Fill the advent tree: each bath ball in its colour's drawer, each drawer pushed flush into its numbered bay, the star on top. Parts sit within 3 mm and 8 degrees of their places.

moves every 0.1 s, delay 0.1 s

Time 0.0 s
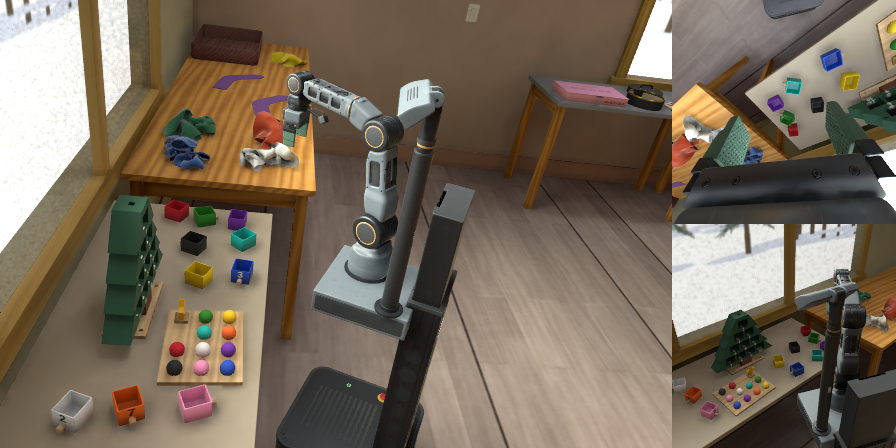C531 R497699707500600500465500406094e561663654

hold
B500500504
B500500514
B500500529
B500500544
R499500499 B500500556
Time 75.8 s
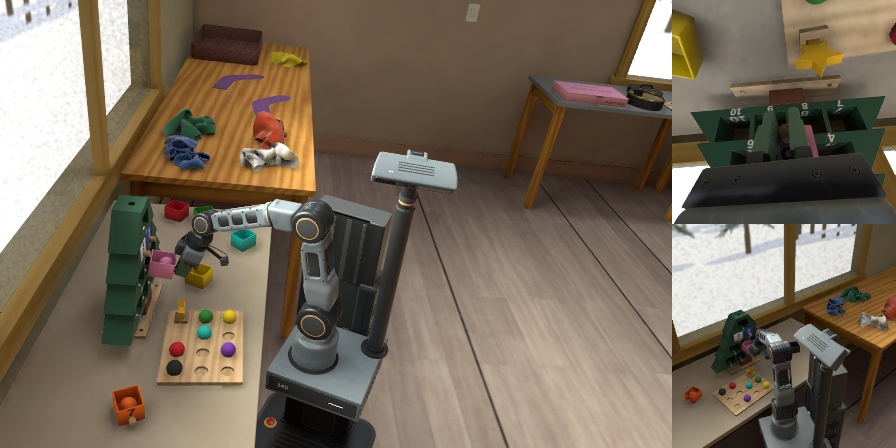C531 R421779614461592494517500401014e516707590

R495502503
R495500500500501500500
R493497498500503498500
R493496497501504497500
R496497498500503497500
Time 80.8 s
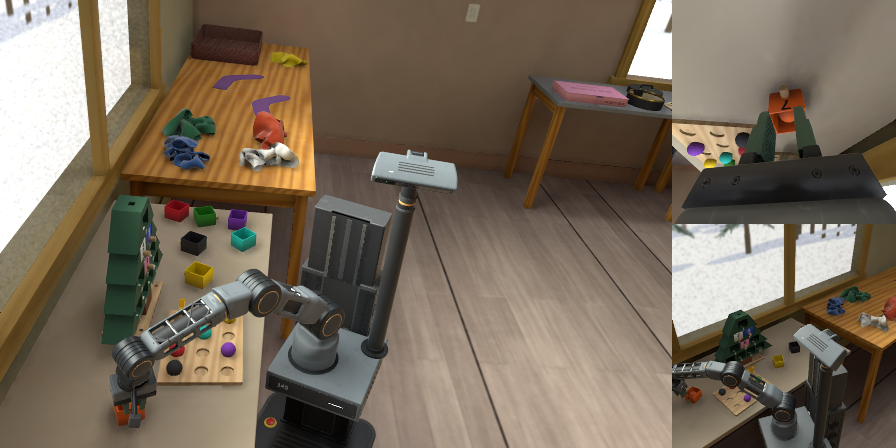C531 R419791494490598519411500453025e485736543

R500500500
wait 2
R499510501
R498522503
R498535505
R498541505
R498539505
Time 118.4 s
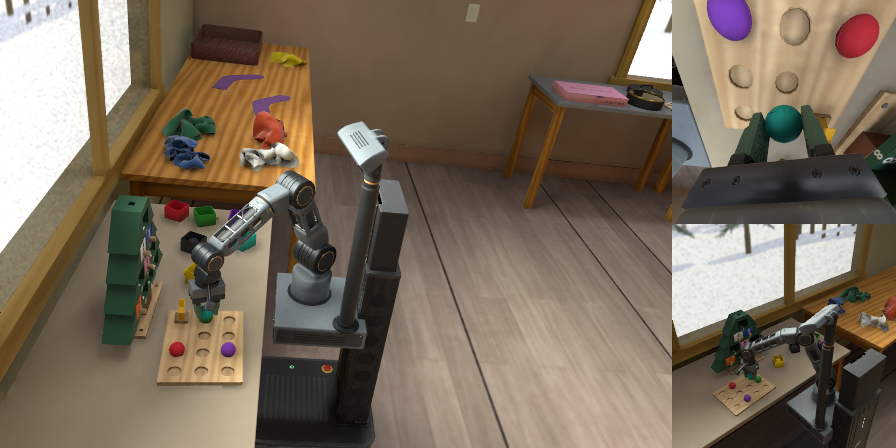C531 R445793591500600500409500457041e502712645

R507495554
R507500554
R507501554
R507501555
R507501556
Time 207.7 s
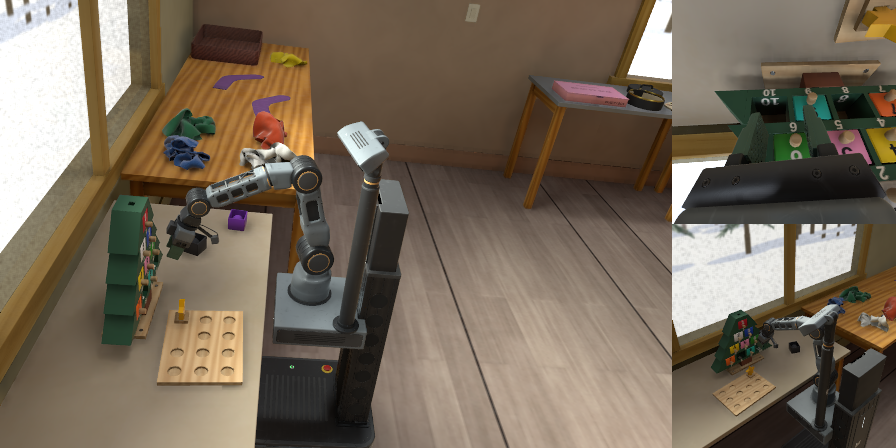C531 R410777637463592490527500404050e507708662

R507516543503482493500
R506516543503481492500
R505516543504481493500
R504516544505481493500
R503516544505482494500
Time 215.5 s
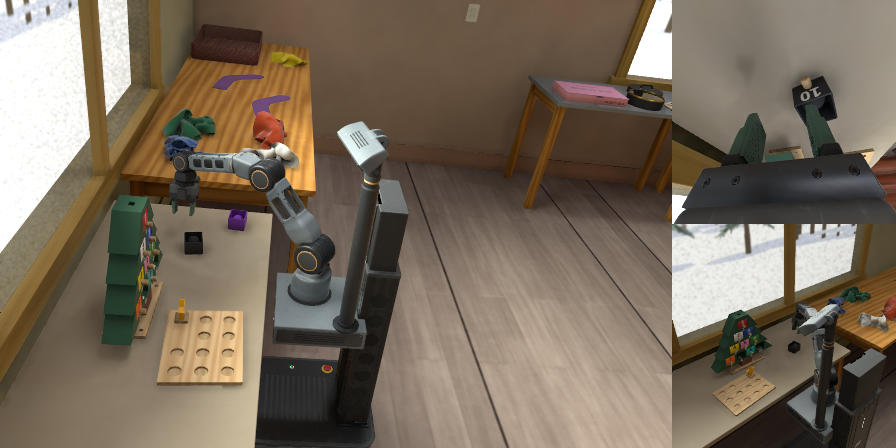C531 R402789718499598482600500498051e476726689

R518505501498485500496
R515504501499490500500
R508503500499494499496
R504501500
R501500500500499500496
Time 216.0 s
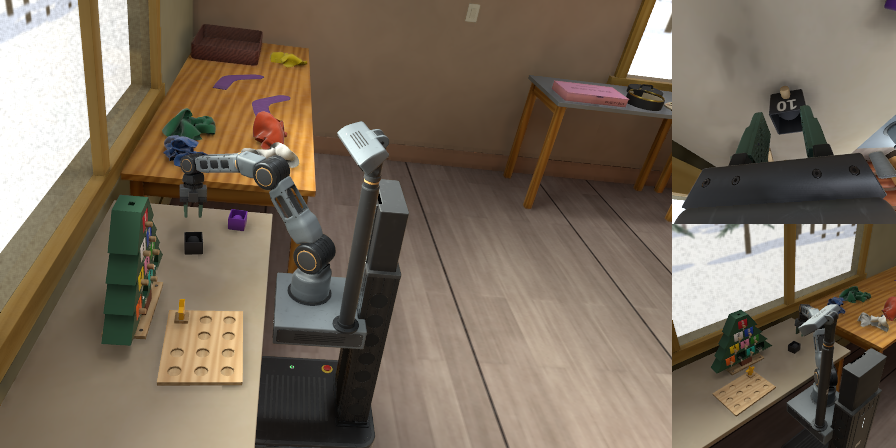C531 R409791719504598480598500522039e479724690

hold
R500500500500500500496
hold
R500500500500500500496
hold
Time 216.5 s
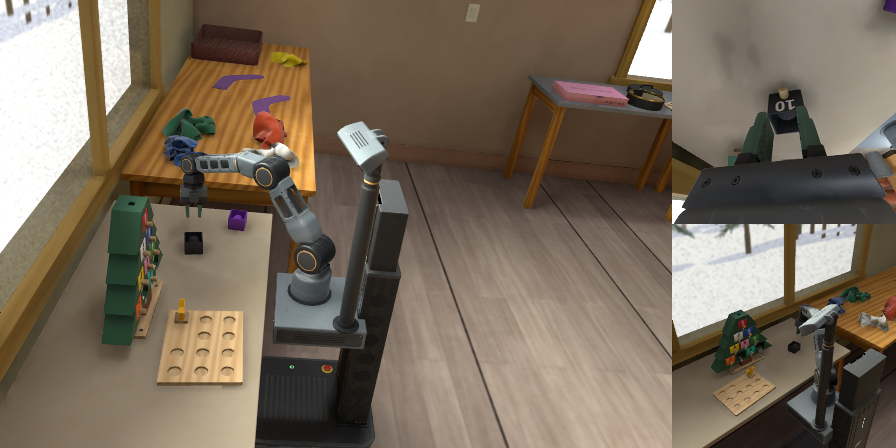C531 R410791719505598479597500523031e479724690

hold
R500510498
R500521497
R500534495
R500541494500501500497
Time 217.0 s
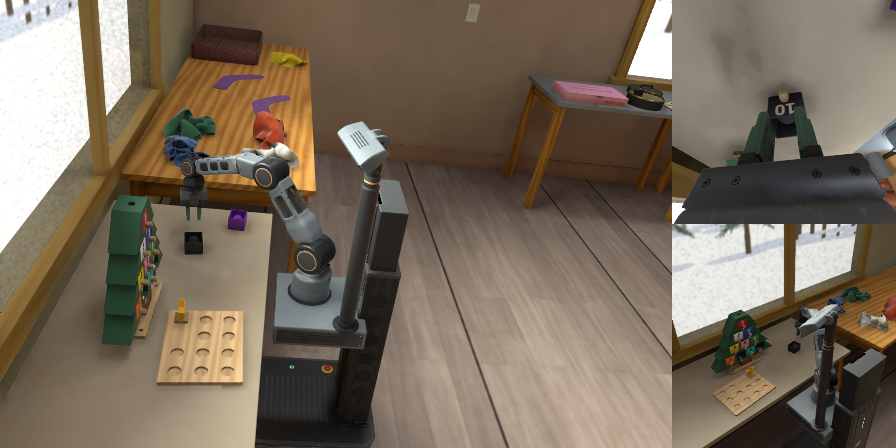C531 R410795718505598480597500523027e479724690

R501538494
R501529496
R501521497501500500497
R501515498501500500497
R501508499
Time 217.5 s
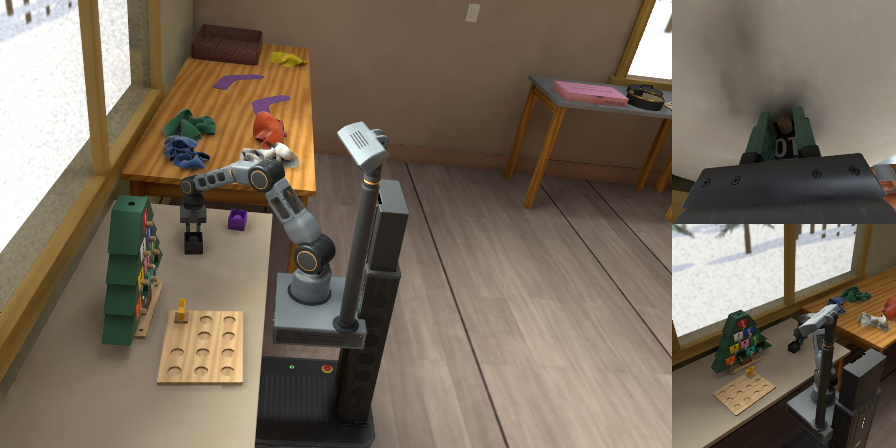C531 R410812716505598480598500522024e475727691

R500503500
hold
R500500500500500500476
hold
hold
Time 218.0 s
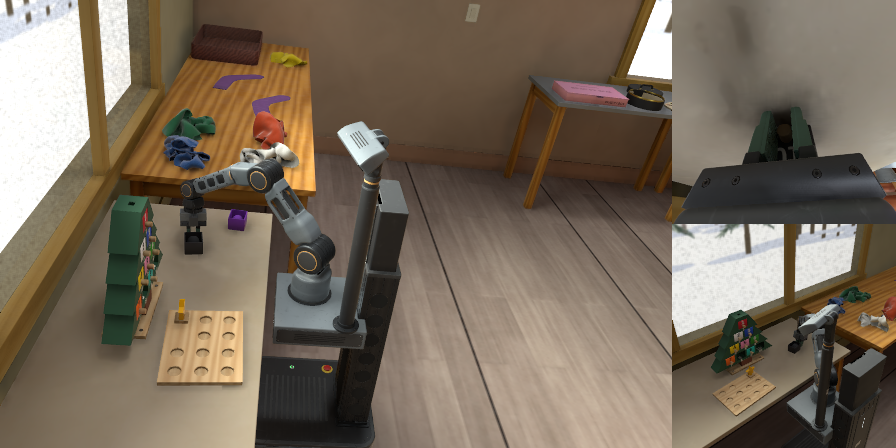C531 R410815716505598480598500522016e475728691

hold
hold
hold
R500492500499504500500
R499482499499508500500
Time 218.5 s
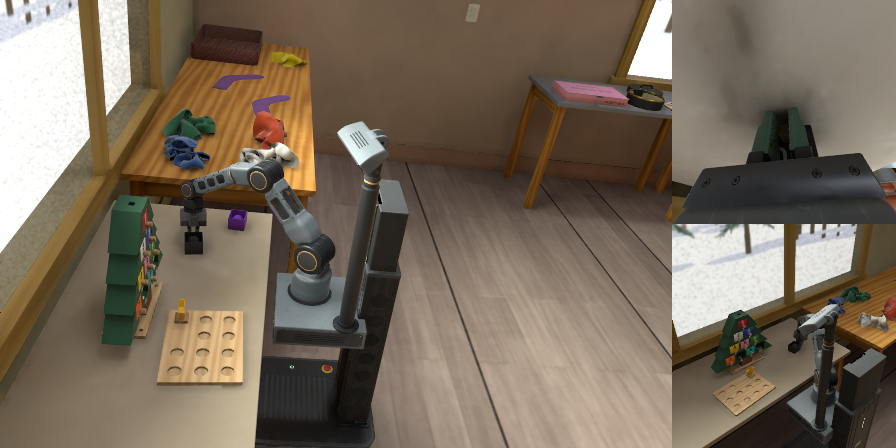C531 R410815716505598480598500522014e475728691

R500474497499513500500
R500471495498517500500
R502472490498519500500
R503476485498519500500
R504483478498518500500
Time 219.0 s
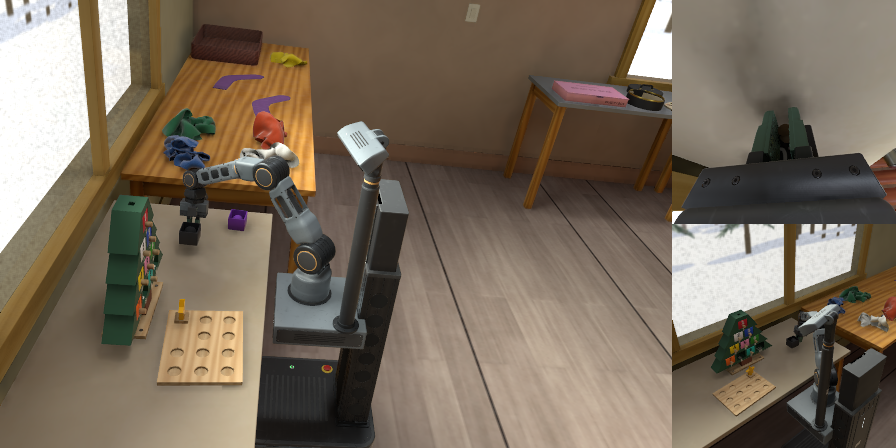C531 R410803714499597477600500498014e480723688

R505489473498518500500
R506494468498519500500
R507497465498519500500
R508499464498518501500
R508499463498518501500
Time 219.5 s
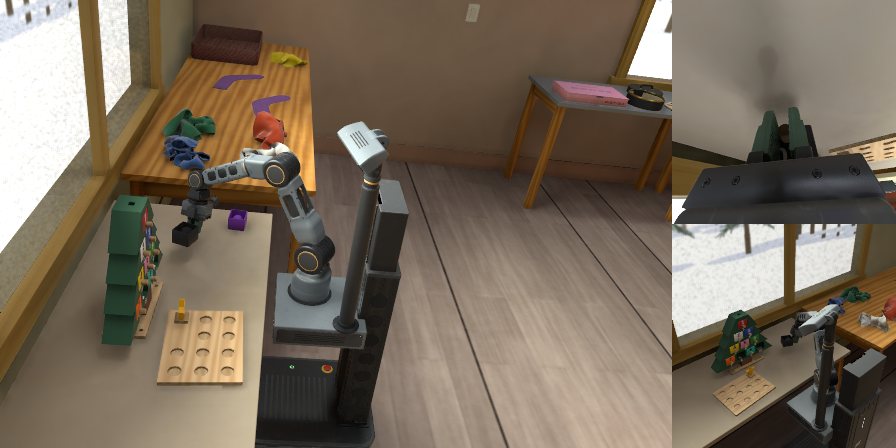C531 R414797699491597476593500465014e489715681

R508499463498519501500
R507499463498519501500
R507499464498518501500
R507499464498518501500
R507500464499519501500
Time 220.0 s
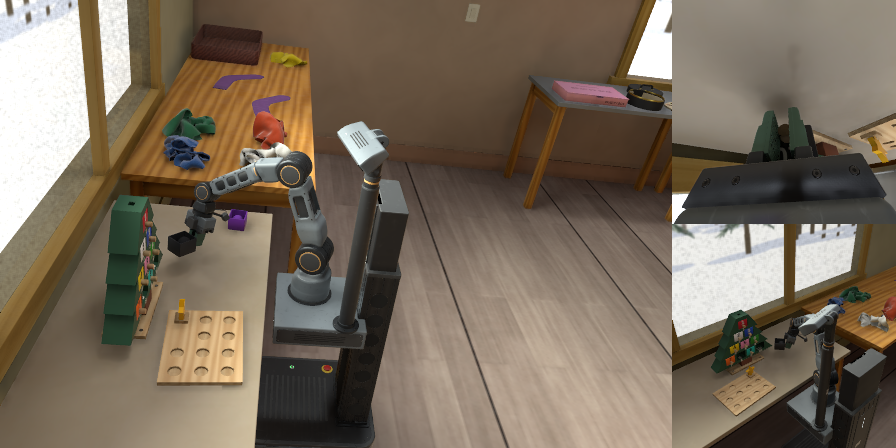C531 R418797680482596478577500436014e500710672

R507500464499519501500
R506499464499518501500
R505499465498518501500
R505499465498519502500
R504499465499519502500
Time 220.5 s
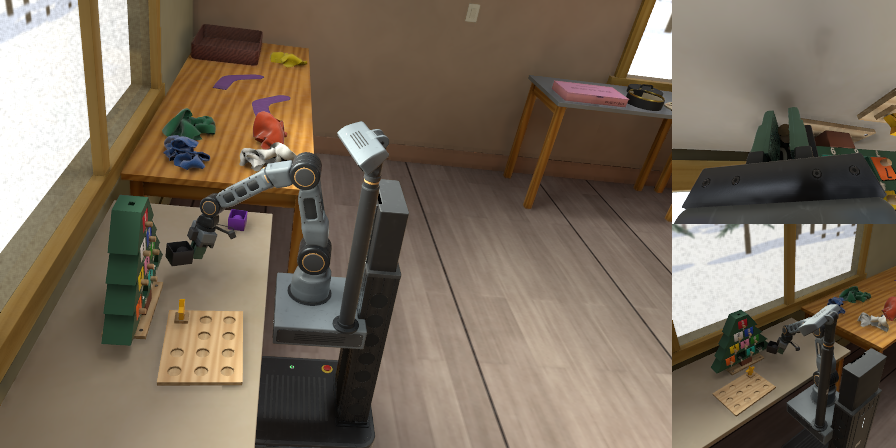C531 R422797661474595484551500414014e508707667

R503499466499518502500
R501500469499518501500
R497500477499514501500
R493499486499510501500
R494500494
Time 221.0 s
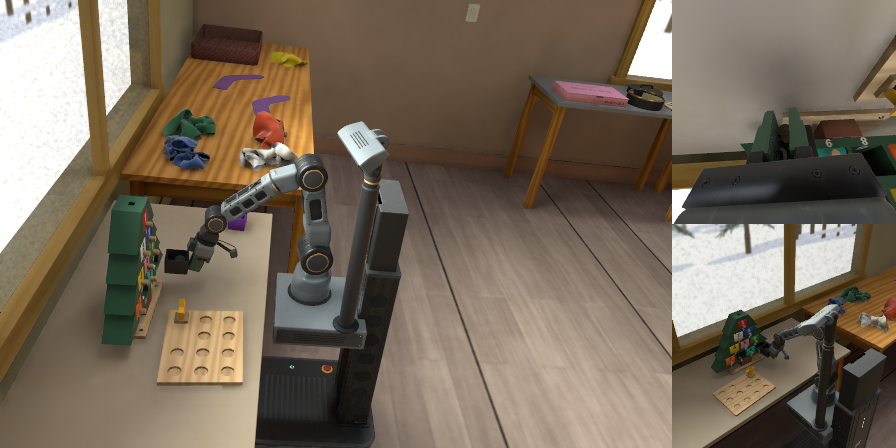C531 R424797645467594492522500402014e511707664

R498500498499502500500
hold
R500499500500501500500
hold
hold
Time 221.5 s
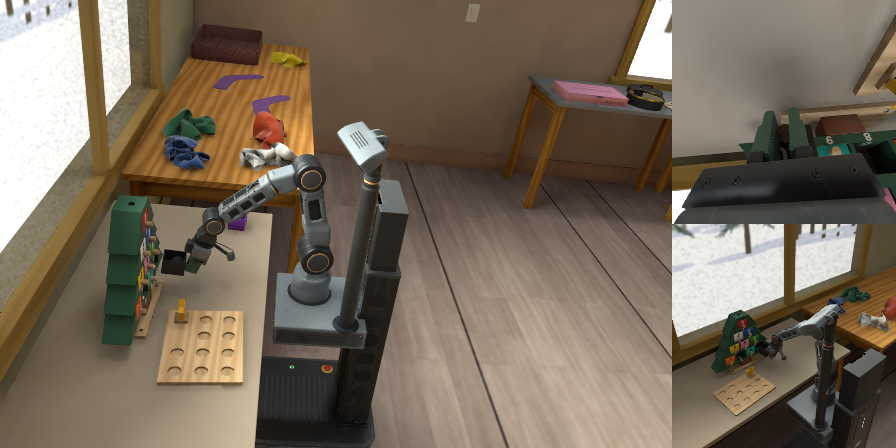C531 R422797644466594493517499401014e510707663

hold
R495501499501500500500
R491502499
R490501499
R493500500
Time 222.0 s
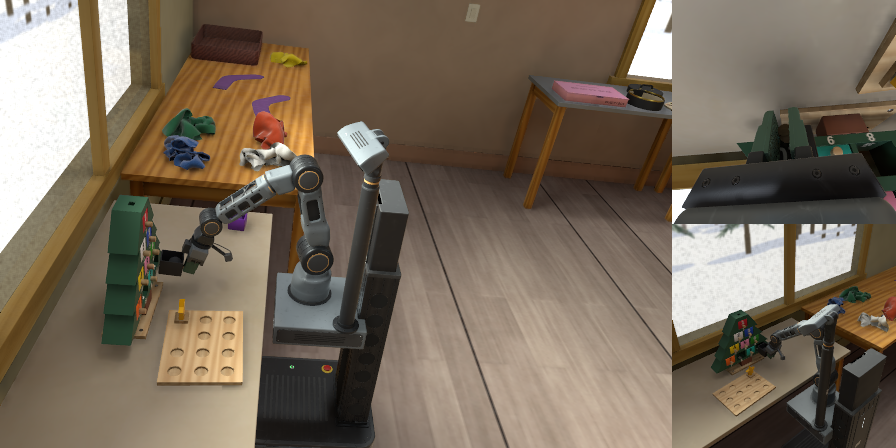C531 R420798643467594494517500401014e508707663

R495501502
R495504504
R495503503
R494500500500501500500
R494498498501503497500
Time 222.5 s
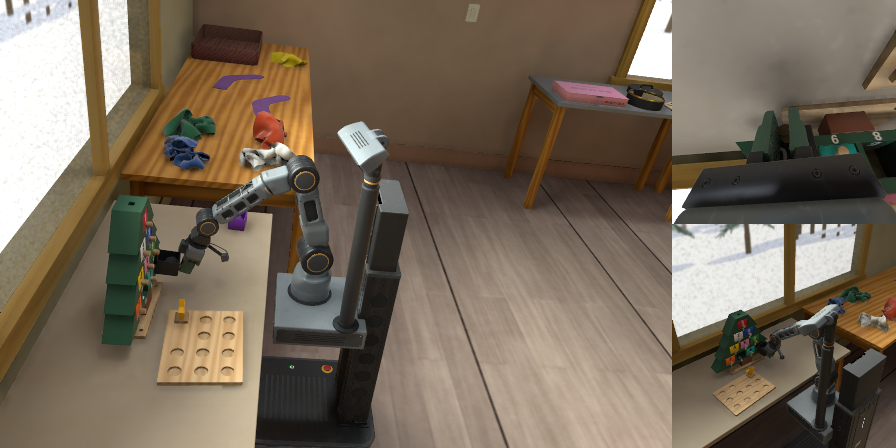C531 R417798644466594494517500401014e505708662

R493496497501504496500
hold
R498499500500501499500
hold
R500500500
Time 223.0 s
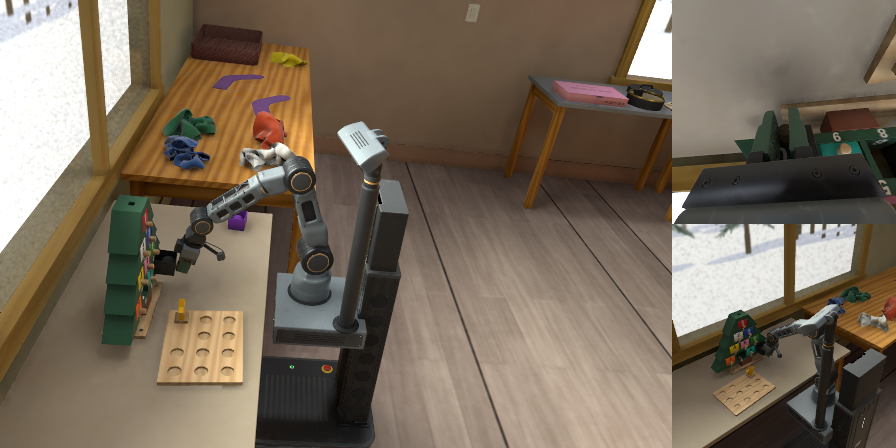C531 R415797643470595497513501401014e502709661

R499499500500501499500
R491497496500505497500
R482495493500508496511
R476494494500507502500
R476493497500503510500
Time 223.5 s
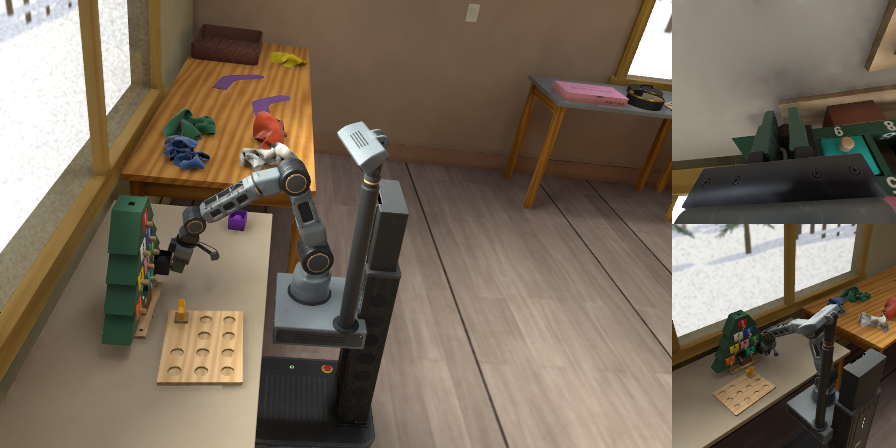C531 R410796641473596499506500400014e498710660

R475492499500501516500
R477492499500500516500
R484496499500499510500
R490499500500499505500
R493500501
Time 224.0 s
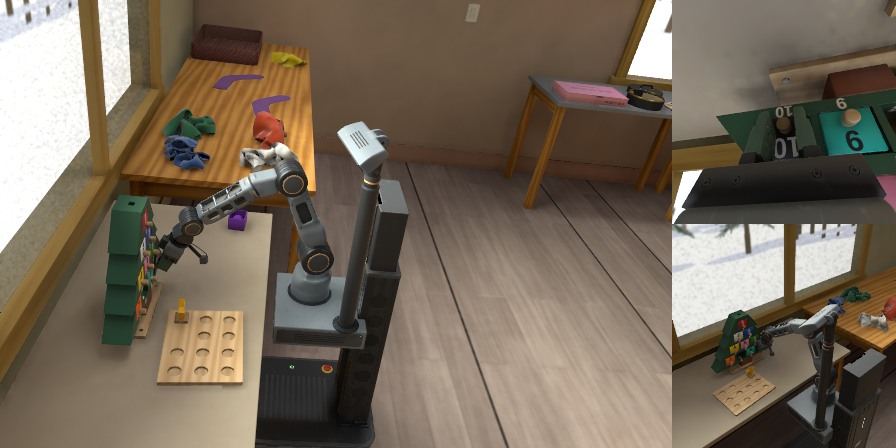C531 R400793640454589499505501400025e496711659

R495500501
R496500500
hold
hold
hold
R507496500500497499500
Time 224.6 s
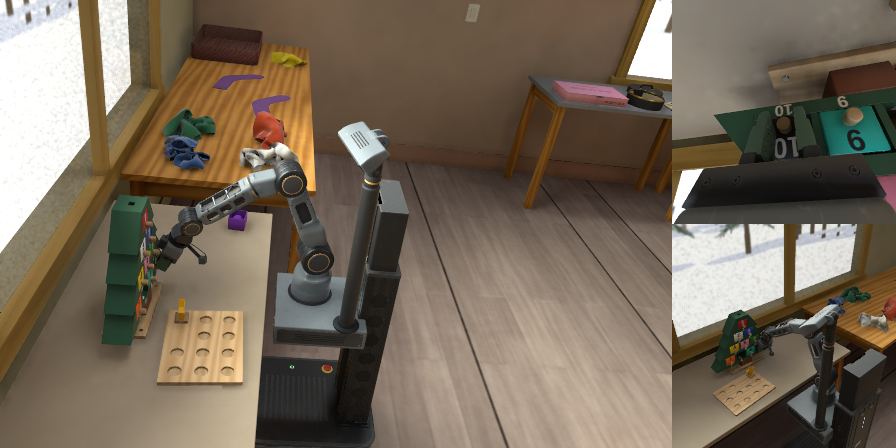C531 R399793640454589499505501400025e495711659

R517492501500493498540
R525491506500490497540
R524493513500488496540
R521499526501486495540
R519503537501485495540
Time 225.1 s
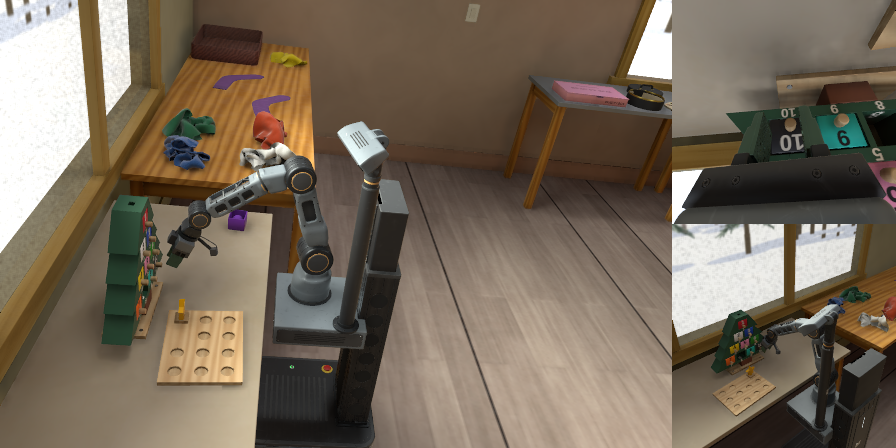C531 R408790644459591492520500402041e503709662

R519504545501484495500
R520504547502483494500
R520505548503482494500
R520505548503481494500
R520505549504481495500
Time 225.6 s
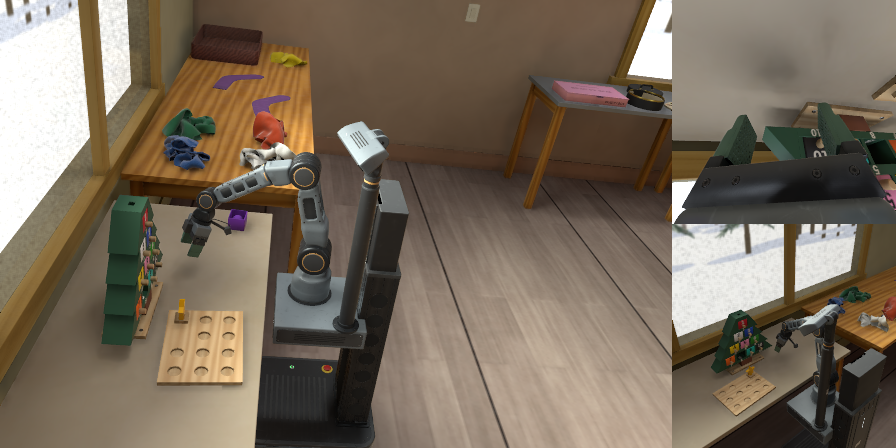C531 R418792667471594484548500412076e507707667

R520505550504482495500
R520505549504482495500
R520505549505482495500
R520506550505482495500
R520505549505482496500
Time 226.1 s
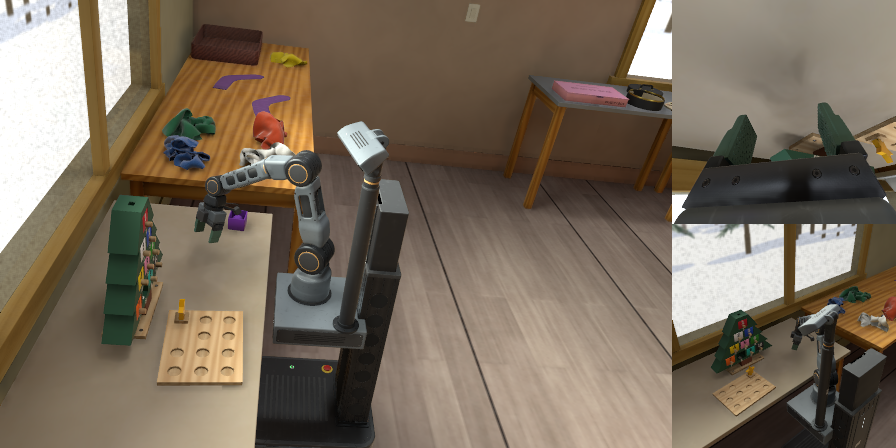C531 R427794693484597483574500433076e505708673

R520505550506482496500
R520505550506482496500
R519506551506482496500
R519505551506482497500
R519505551507481497500
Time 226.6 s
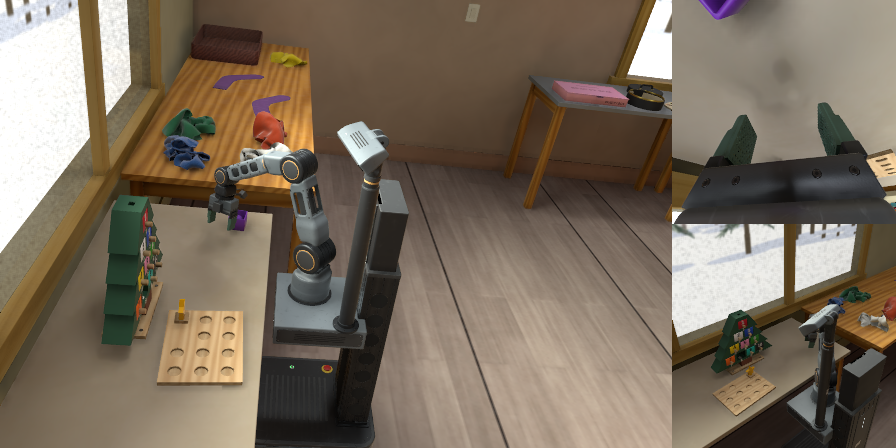C531 R436797719494599488591500459076e502710681

R519505551507481497500
R519505551507482498500
R518504548506483499500
R514503538505486499500
R509503527504490499500
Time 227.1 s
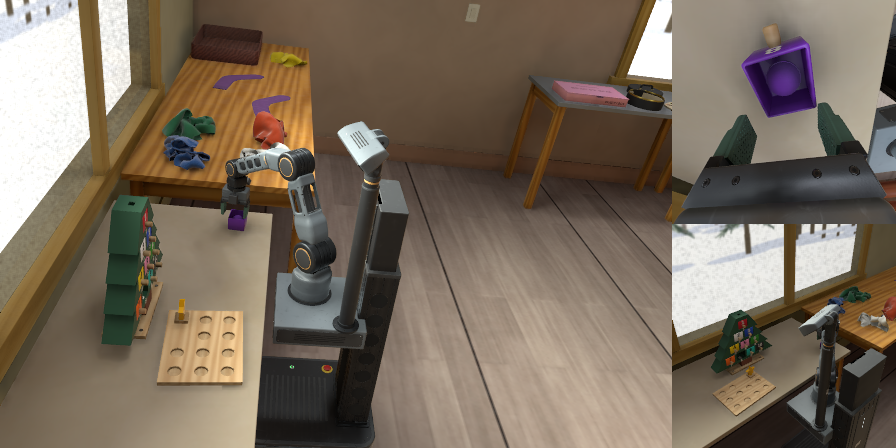C531 R445799745499600497599501490076e499714690

R504501514503495499500
R502501506
R500500502
R500500501
hold
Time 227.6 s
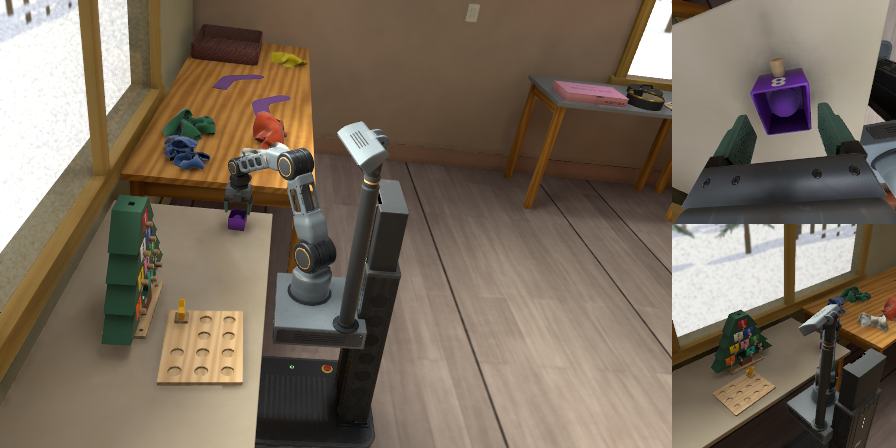C531 R447800750500600500600500496076e498715693

hold
R500500500
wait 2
R501510501500499500500
R501521501500499500496
R501525501
R500520501
R500511500501500500496
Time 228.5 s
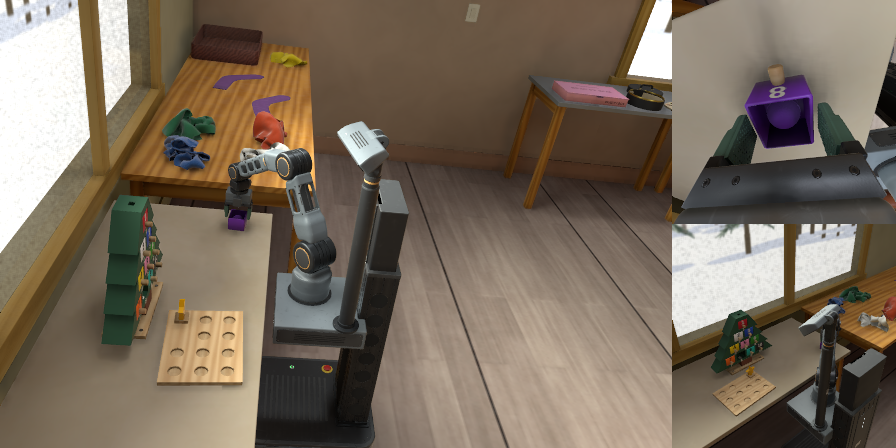C531 R447806751500600500600500497074e497716695

R500504500
R500500500500500500496
R500500500
R500500500500500500496
hold
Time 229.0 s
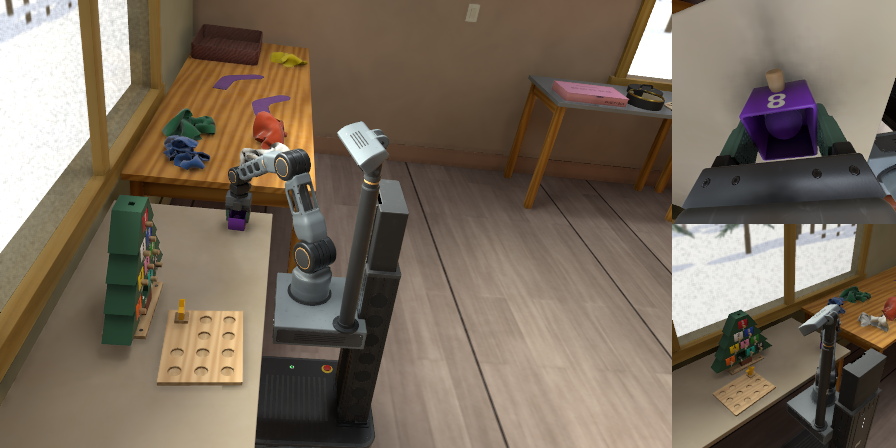C531 R447809751500600500600500497066e496717696

hold
R499498497500498500500
R497497493500496500500
R494497486500492500500
R492499481500488500500
